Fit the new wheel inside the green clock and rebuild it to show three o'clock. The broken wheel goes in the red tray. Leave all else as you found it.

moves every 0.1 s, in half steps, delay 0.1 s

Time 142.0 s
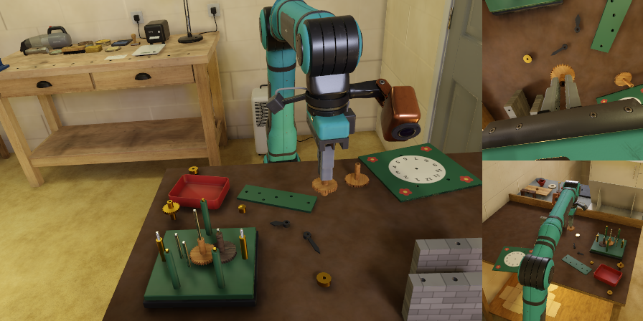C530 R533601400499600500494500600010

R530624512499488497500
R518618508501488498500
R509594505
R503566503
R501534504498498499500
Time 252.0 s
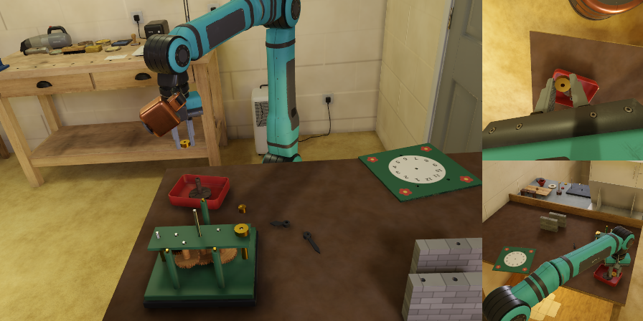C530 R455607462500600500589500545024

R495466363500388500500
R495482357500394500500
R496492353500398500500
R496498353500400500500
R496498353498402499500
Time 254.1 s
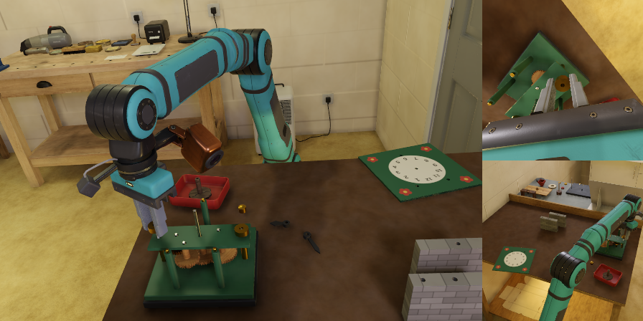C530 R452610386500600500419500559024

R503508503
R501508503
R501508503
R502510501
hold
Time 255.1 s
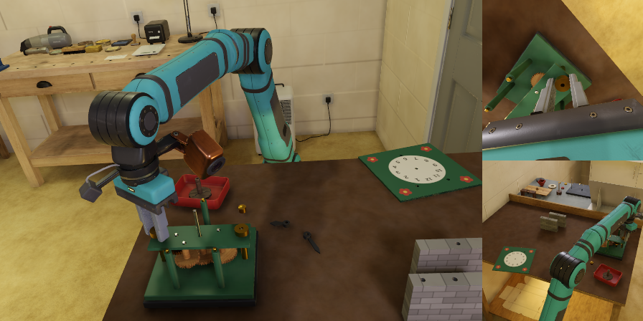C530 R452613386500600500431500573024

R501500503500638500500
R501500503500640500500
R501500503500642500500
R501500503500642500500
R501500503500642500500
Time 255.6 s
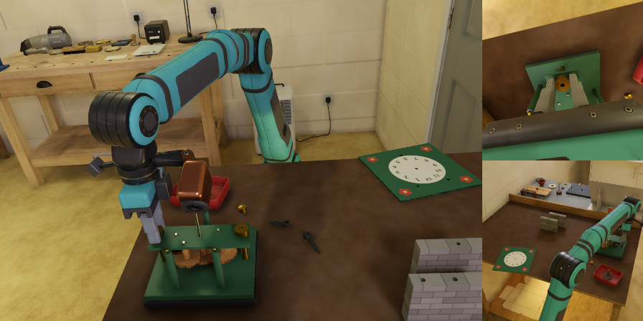C530 R452613387500600500533500594024

R501500503500642500500
R502500501500642500500
R502500501500642500500
R502500501500642500500
R502500501500640500500
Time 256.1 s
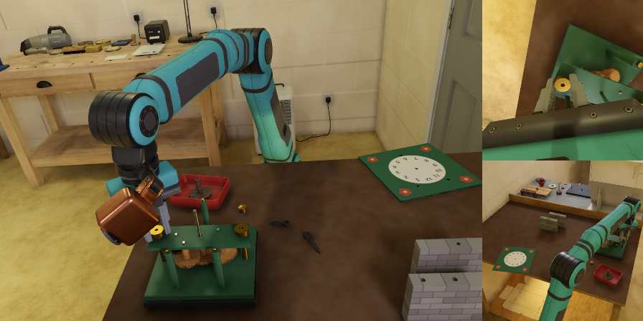C530 R452613387500600500595500532024

R502500501500640500500
R502500501500642500500
R502500501500642500500
R502500501500642500500
R502500501500642500500
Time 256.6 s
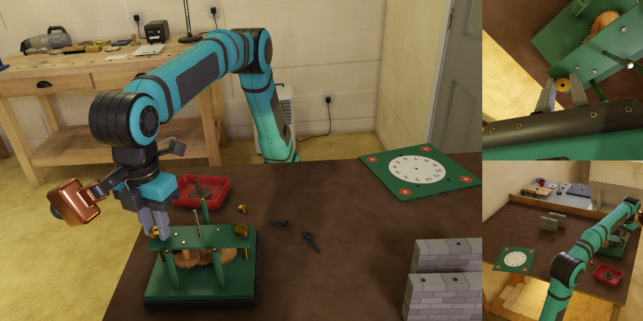C530 R452613387500600500578500438024

R500500500500642500500
R500500500500642500500
R500500500500642500500
R500500500500642500500
R500500500500642500500
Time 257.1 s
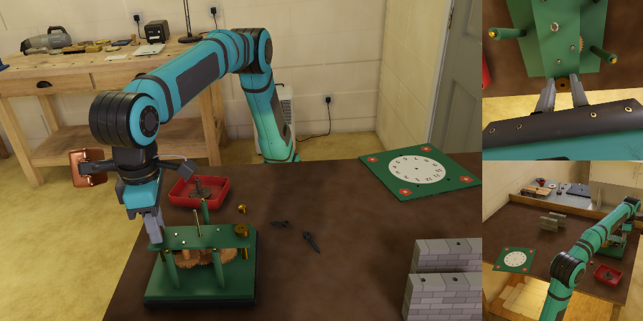C530 R452613387500600500489500401024

R499500502500642500500
R499500502500642500500
R499500502500642500500
R499500502500642500500
R501500503500640500500
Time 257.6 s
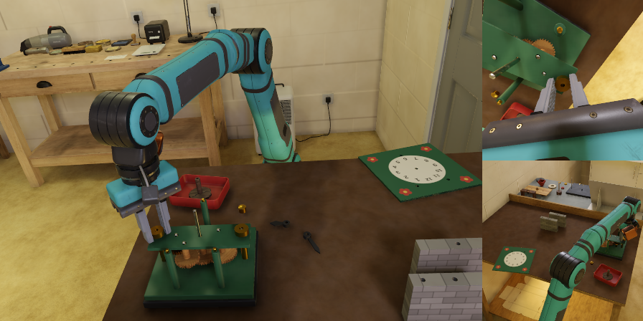C530 R452613386500600500410500457024

R501500503500620500500
R501500503500578500500
R501500503500538500500
hold
hold
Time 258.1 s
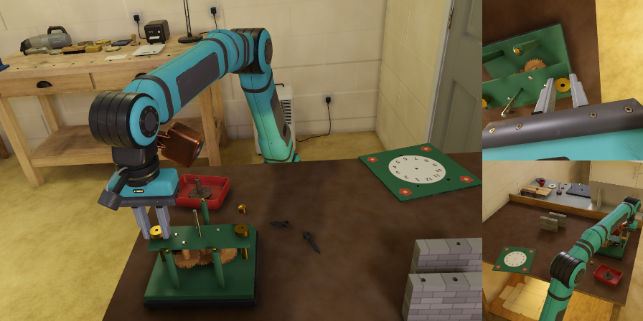C530 R452613386500600500400500509024

hold
R501498503500456500510
R501498503500410500507
R501496503500374500500
R501496503500362500500
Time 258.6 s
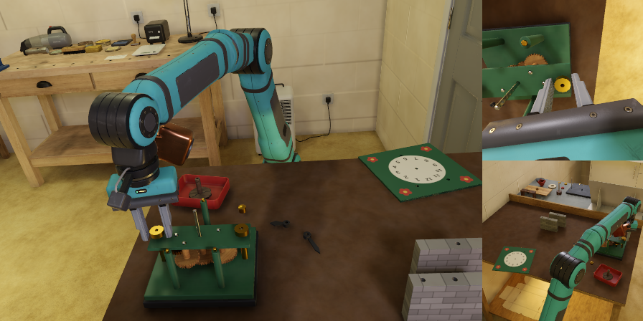C530 R452613386500600500404500471031

R501496503500358500500
R501498503500358500500
R501496503500358500500
R501496503499358502500
R502496501497358501500
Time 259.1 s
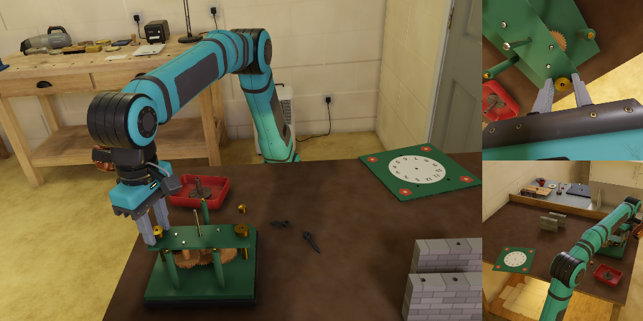C530 R452613387501600501474501404031

R502498501498358499500
R502498501498358499500
R501498503500358500500
R501496503499358502500
R501496503499358502500
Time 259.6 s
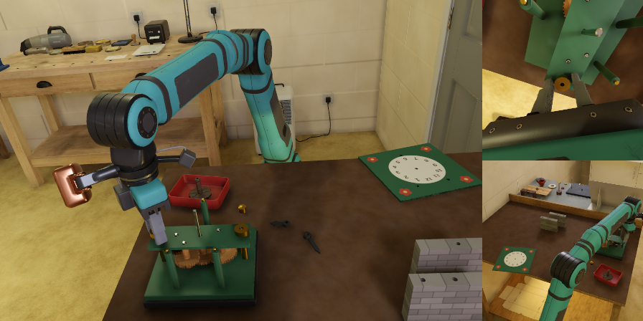C530 R452613387500600501568500427031

R501498503498358499500
R501498503498358499500
R501498503498358499500
R501496503500358500500
R502496501500358500500
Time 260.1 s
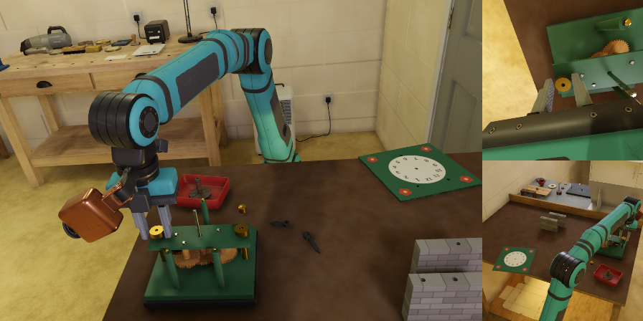C530 R452613387500600500595500530031

R502498501500358500500
R502498501501358498500
R501498503501358498500
R501496503500358500500
R501498503500358500500
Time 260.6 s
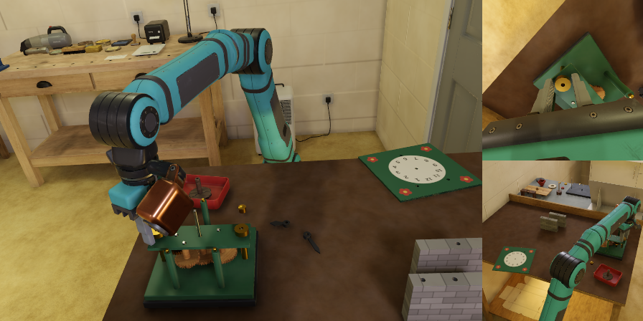C530 R452613387500600500534500594031

R501496503500358500500
R502498501500358500483
R502496501500386500500
R502496501500430500500
hold
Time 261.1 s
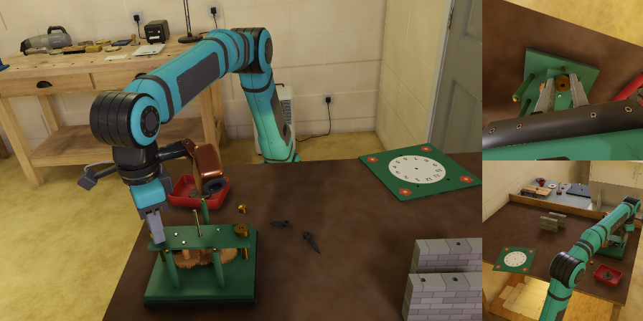C530 R452613386499600499449500586024

hold
R501496503500528500500
R501496503500572500500
R501496503500614500500
R501496503500634500500
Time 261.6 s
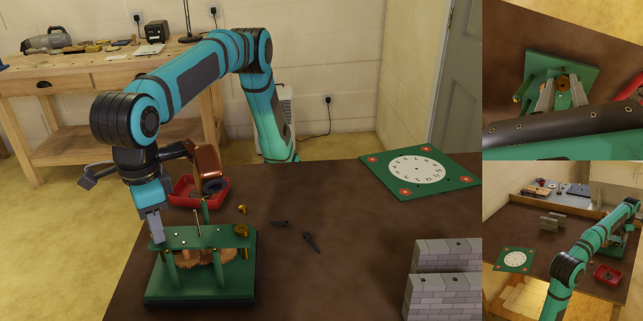C530 R452613386499600500475500597024

R501496503500640500500
R501496503500642500500
R502496501500642500500
R502496501500642500500
R502498501500642500500
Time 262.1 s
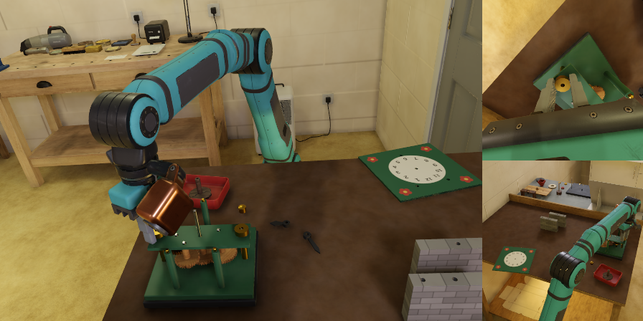C530 R452613387500600501569500573024

R502498501500642500500
R502496501500642500500
R502496501500642500500
R502496501500642500500
R502498501500642500500
